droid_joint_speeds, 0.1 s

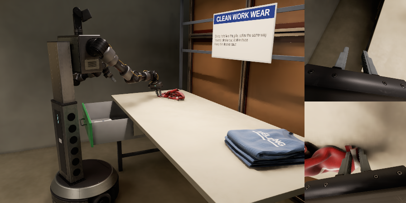R joints 46 -2 -18 48 -3 -76 -2, 726 -181 838, 31 -10 -95, -32 93 -20, 19. L joints 19 30 -46 130 44 -96 -8, 506 234 959, 65 0 -76, -22 -96 -19, 34. Torso joints 811. Base. Camera -856 -1766 1340, 66 71 -24, 73 -69 -1

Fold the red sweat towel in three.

[0.01, 0.00, -0.01, -0.01, 0.00, -0.01, 0.00, 0.91, 0.00, 0.00, 0.00, 0.00, 0.00, 0.00, -0.01, 0.69, 0.000, 0.000, 0.000, 0.00]
